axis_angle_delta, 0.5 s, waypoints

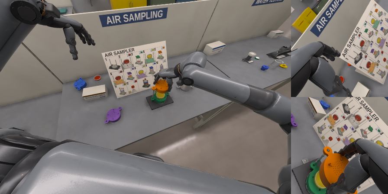R 523 -7 162, 2 3 -100, 47 88 3, 80, tips 16 0 124, 28 98 126, 6 95 125, -14 43 57. L 471 359 371, 0 0 -100, -100 1 0, 96, tips 17 13 122, 29 -106 123, 6 -107 125, -18 -107 121. Base. Camera 122 15 590, 57 12 -81, 20 -98 0

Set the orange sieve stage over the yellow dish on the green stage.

right position: 0.0 0.0 -2.7; gripper: 6.5; thumb: 0.0 1.8 0.1; index: 0.1 -0.4 0.1; middle: -0.1 -1.2 -0.1; ring: 0.0 0.0 0.0
left position: 0.0 0.0 0.0
base: 0.0 0.0 0.0
